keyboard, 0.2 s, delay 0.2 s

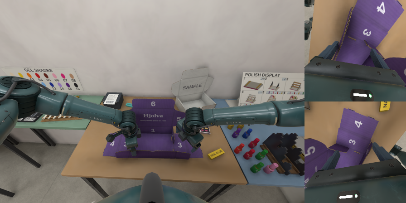R 161 512 322, 7 98 21, 52 14 -84, 100. L -98 549 326, -3 99 13, -23 -13 97, 97. Base. Head 0 40. Camera 1433, 0 64 77, 100 0 0

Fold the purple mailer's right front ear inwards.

R> d8 f14 s4 k2 e11 j3
